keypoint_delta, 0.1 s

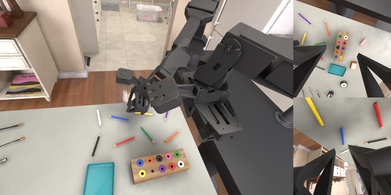R -26 437 354, -52 85 2, -4 0 -100, 28. L 140 282 185, 7 100 0, 20 -1 -98, 66. Camera 1315, 7 73 68, 99 -10 0

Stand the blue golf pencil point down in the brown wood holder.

R500520488494497501493496501 L500500500
